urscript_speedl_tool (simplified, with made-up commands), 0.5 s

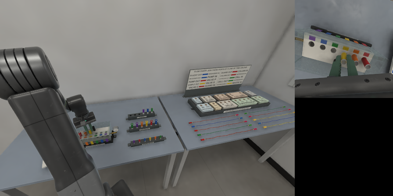R -373 577 478, 0 100 0, -82 0 -57, 13. Base. Camera 691, 0 56 83, 100 0 0

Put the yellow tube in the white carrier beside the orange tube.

speedl(in_tool([0.002, -0.001, 0.017, 0.00, 0.00, 0.00]), a=5)
rq_move(202)
set_base([0.000, 0.000, 0.000])
